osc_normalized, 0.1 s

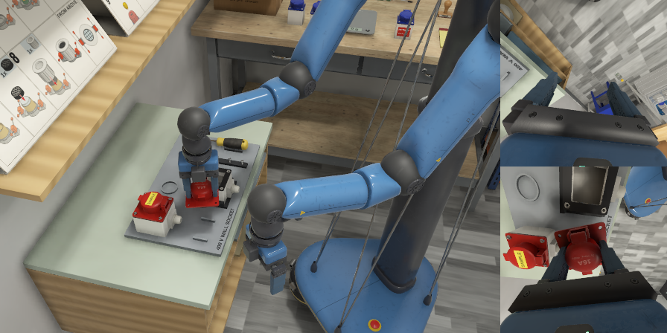R 599 -111 129, 0 0 -100, -91 41 0, 57. L 568 172 123, 0 0 -100, 0 100 0, 94. Base. Camera 868 694 1025, -33 -64 -69, -89 46 -1

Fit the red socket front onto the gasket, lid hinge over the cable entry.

[-0.014, -0.018, 0.003, -0.001, -0.002, -0.113, -0.02, 0.000, 0.000, 0.000, 0.000, 0.000, 0.000, -1.00, 0.000, 0.000, 0.000]
